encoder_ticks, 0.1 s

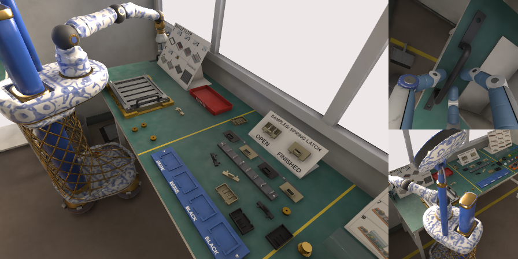R joints -11 77 -27 33 22 69 110, 730 21 36, 7 -10 -99, -37 -93 7, 27, tips 0 -22 146, 19 11 146, -18 10 147. Torso joints 592. Base. Camera -415 -1077 677, 63 42 -66, 60 -79 6
1919,2929,1739,2422,2296,2831,3297,27,0,-22,146,19,11,146,-18,10,147,592,0,0,2048

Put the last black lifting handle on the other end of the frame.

1919,2941,1741,2424,2297,2816,3297,27,0,-22,146,19,11,146,-18,11,147,592,0,0,2048
